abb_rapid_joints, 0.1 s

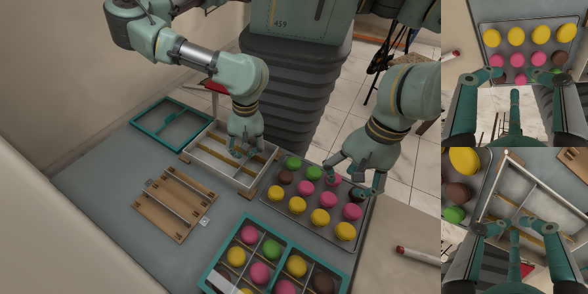R joints 88 20 -105 114 -124 87 -10, 404 -30 67, 0 6 -100, -18 -98 -6, 16, tips 0 -15 146, 16 8 147, -12 7 146. L joints 87 49 -92 118 -127 105 -39, 436 223 119, 0 0 -100, 25 -97 0, 47, tips 0 32 147, 27 -16 147, -28 -16 147. Torso joints 464. Base. Camera 801 77 553, -60 -28 -75, -40 92 -2
T_ROB_R: MoveAbsJ [88.4,20.4,-104.5,114.4,-124.0,87.4,-9.9], vmax, fine, tool0;
T_ROB_R: g_MoveTo 15.6;
T_ROB_R: Set_thumb [0.0,-14.7,146.4];
T_ROB_R: Set_index [16.4,8.3,147.2];
T_ROB_R: Set_middle [-12.4,7.3,146.2];
T_ROB_L: MoveAbsJ [87.0,48.7,-92.2,117.7,-127.1,105.0,-39.2], vmax, fine, tool0;
T_ROB_L: g_MoveTo 47.2;
T_ROB_L: Set_thumb [0.0,31.5,147.0];
T_ROB_L: Set_index [27.3,-15.6,146.5];
T_ROB_L: Set_middle [-27.7,-15.6,146.7];
Set_torso [463.9];
Set_base [0.0,0.0,0.0];

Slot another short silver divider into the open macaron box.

T_ROB_R: MoveAbsJ [91.0,21.5,-105.7,112.9,-120.7,86.3,-21.7], vmax, fine, tool0;
T_ROB_R: g_MoveTo 17.4;
T_ROB_R: Set_thumb [0.0,-16.7,146.4];
T_ROB_R: Set_index [14.6,8.8,146.5];
T_ROB_R: Set_middle [-14.4,8.3,146.2];
T_ROB_L: g_MoveTo 47.4;
T_ROB_L: Set_thumb [0.0,32.1,146.8];
T_ROB_L: Set_index [27.8,-15.7,146.7];
T_ROB_L: Set_middle [-28.1,-15.7,146.8];
Set_base [-0.1,0.0,0.0];
